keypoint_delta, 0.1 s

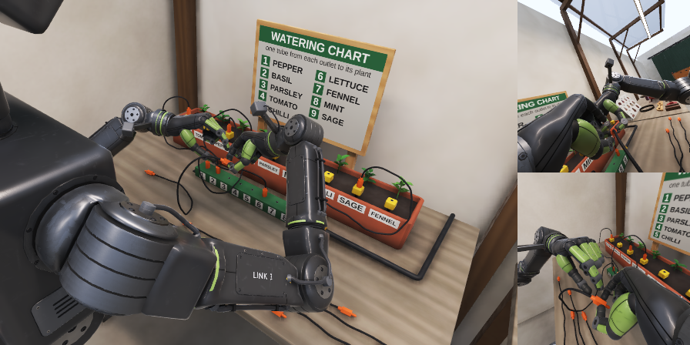R -39 460 713, -65 75 -12, -17 1 99, 5, tips 18 27 107, 19 51 108, 7 45 63, -10 43 56, -22 41 51. L -61 428 717, 72 61 -32, -66 76 -2, 19, tips 15 -23 124, 15 -70 125, 6 -44 75, -10 -40 66, -22 -39 59. Base. Camera 664, 4 56 83, 100 -8 0

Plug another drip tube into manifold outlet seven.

R500500500499500504501500494t498500499i501494495m500500500r500500499l501499501 L502518492515483495506489500t500496500i500505500m500500499r500500499l500500500 B500500500
